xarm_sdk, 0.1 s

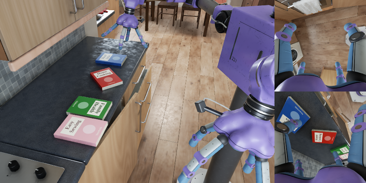R 523 -572 211, 21 3 -98, 39 91 12, 163, tips 0 -92 179, 140 0 163, 0 91 179, -140 0 163. L 461 412 273, 30 11 -95, 14 -99 -7, 195, tips 0 110 179, 110 0 179, 0 -110 179, -110 0 179. Camera 729 654 740, -19 -78 -59, -97 23 0
right.set_servo_cartesian([522.6, -572.0, 211.4, 173.2, 10.3, 155.7])
right.set_gripper_position(710)
right.move_thumb(0.0, -91.6, 179.0)
right.move_index(140.2, 0.0, 162.6)
right.move_middle(0.0, 91.4, 179.1)
right.move_ring(-140.2, 0.0, 162.6)
left.set_servo_cartesian([460.6, 411.8, 273.0, -175.8, -18.3, 6.6])
left.set_gripper_position(850)
left.move_thumb(0.0, 109.8, 178.8)
left.move_index(109.9, 0.0, 178.8)
left.move_middle(0.0, -109.9, 178.8)
left.move_ring(-109.9, 0.0, 178.8)

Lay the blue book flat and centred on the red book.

right.set_servo_cartesian([558.7, -583.6, 199.0, 169.4, 16.8, 157.8])
right.set_gripper_position(630)
right.move_thumb(0.0, -84.6, 181.0)
right.move_index(143.2, 0.0, 159.6)
right.move_middle(0.0, 71.4, 180.1)
right.move_ring(-143.2, 0.0, 159.6)
left.set_servo_cartesian([460.6, 411.5, 273.0, -175.7, -18.3, 6.6])
